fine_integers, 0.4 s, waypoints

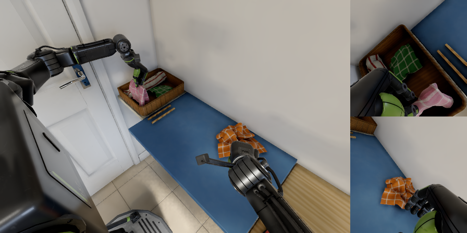R 475 -162 147, 13 7 -99, 87 47 14, 42, tips 15 18 124, 21 75 125, 4 76 125, -12 76 121, -28 78 109. L 500 441 141, -36 1 -93, -93 0 36, 0, tips 17 -37 125, 24 -51 126, 3 -50 126, -12 -47 122, -27 -49 109. Base. Camera 162 -265 669, 44 54 -72, 75 -66 -4
47520,-16230,14652,15656,26299,1885,4223,1486,1832,12412,2071,7549,12493,371,7560,12503,-1221,7592,12125,-2754,7755,10885,49990,44139,14111,20213,-20233,-3845,0,1690,-3676,12483,2381,-5094,12592,343,-5036,12593,-1250,-4745,12185,-2732,-4862,10874,0,0,0

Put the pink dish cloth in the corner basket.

47521,-16216,14652,15659,26303,1897,4234,1495,1813,12413,2068,7555,12490,375,7584,12499,-1218,7597,12121,-2749,7773,10884,49522,44072,12412,20007,-20070,-4013,0,1785,-6136,11489,1912,-3687,11982,466,-4352,12245,-1249,-4736,12184,-2737,-4856,10874,1,2,-3
